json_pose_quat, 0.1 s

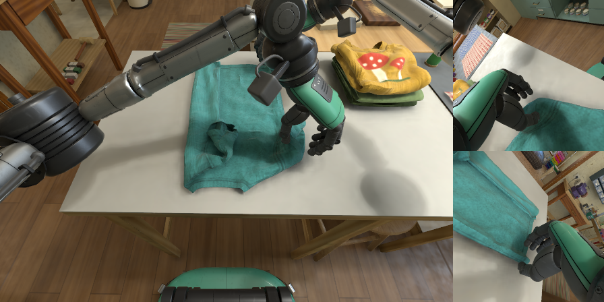R 659 -124 901, 19 7 -98, 11 99 9, 33, tips 15 23 124, 21 71 126, 4 71 126, -13 72 122, -28 74 109. L 387 -140 907, 3 6 -100, 36 93 7, 36, tips 15 -21 124, 21 -72 125, 4 -72 125, -12 -73 121, -28 -75 109. Base. Head 0 46. Camera 158 0 1228, 55 0 -84, 0 -100 0
{"right": {"position": [0.659, -0.124, 0.901], "rotation": [0.092, 0.057, 0.993, 0.038], "gripper": 0.033, "thumb": [0.015, 0.023, 0.124], "index": [0.021, 0.071, 0.126], "middle": [0.004, 0.071, 0.126], "ring": [-0.013, 0.072, 0.122], "little": [-0.028, 0.074, 0.109]}, "left": {"position": [0.387, -0.140, 0.907], "rotation": [0.009, 0.183, 0.982, 0.035], "gripper": 0.036, "thumb": [0.015, -0.021, 0.124], "index": [0.021, -0.072, 0.125], "middle": [0.004, -0.072, 0.125], "ring": [-0.012, -0.073, 0.121], "little": [-0.028, -0.075, 0.109]}, "base": [0.000, 0.000, 0.000], "head": [-0.001, 0.801]}

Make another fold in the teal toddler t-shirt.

{"right": {"position": [0.658, -0.124, 0.898], "thumb": [0.015, 0.023, 0.125]}, "left": {"position": [0.386, -0.140, 0.903], "index": [0.021, -0.072, 0.126], "ring": [-0.012, -0.072, 0.121]}}
